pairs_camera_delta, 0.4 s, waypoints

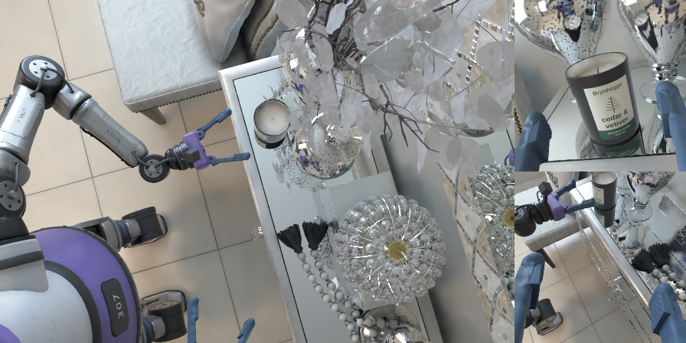R -68 271 851, 15 -68 72, 89 40 20, 100. L -51 -89 1094, 92 -39 9, 40 91 -8, 100. Camera 1175, 0 -9 -100

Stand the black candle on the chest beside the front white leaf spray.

R: position x=+0 y=+0 z=+0 | L: position x=-26 y=+10 z=-13 rotation rx=-0.9 ry=-2.4 rz=+0.2
